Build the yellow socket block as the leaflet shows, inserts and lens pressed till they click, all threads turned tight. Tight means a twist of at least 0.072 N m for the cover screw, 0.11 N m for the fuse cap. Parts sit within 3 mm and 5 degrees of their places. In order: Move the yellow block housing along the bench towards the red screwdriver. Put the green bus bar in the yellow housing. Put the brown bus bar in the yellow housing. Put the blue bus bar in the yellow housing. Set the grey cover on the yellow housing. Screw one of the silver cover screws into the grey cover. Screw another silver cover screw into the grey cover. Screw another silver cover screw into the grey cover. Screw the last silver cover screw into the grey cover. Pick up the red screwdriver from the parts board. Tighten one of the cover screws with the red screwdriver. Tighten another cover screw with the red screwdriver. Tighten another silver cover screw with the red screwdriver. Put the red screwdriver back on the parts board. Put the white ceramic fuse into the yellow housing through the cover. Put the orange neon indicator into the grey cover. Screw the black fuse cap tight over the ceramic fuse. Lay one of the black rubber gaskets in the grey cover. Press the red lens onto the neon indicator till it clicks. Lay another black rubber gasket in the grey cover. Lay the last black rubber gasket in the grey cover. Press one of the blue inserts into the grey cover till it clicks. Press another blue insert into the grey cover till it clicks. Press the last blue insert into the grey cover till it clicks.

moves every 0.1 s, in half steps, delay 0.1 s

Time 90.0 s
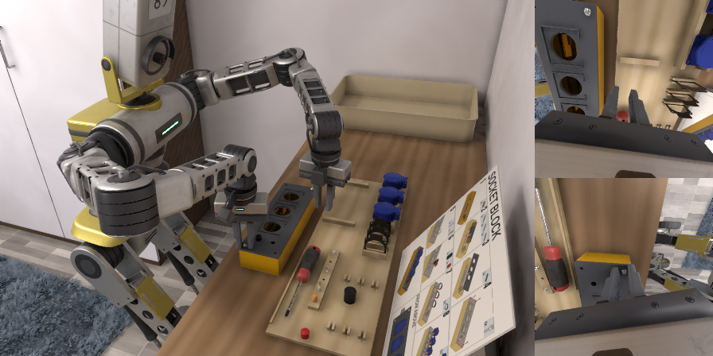C531 R484665448500600500400500508016e447594388 L531659474500600501592501461019e516592545

L510500447499392498500e487496445
L509502445500392500500e484500439
L507504446500392500500
L508508448499394498500
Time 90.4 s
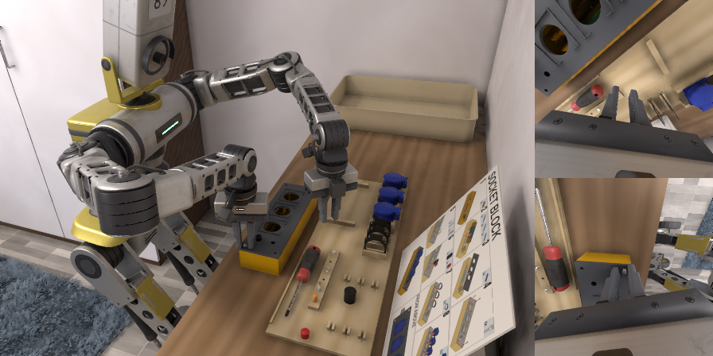C531 R484665448500600500400500508016e447594388 L533659462499600501591500541019e512591532

L507520451499400498500
L506536456500412500500
L504546472500442500500
L502546487499472498500
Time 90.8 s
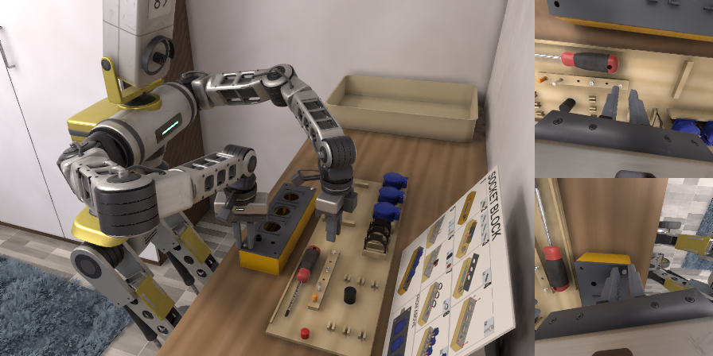C531 R484665448500600500400500508016e447594388 L534665452499600500544500590019e508595519

L502528496499490498500
hold
L500500500
hold
hold
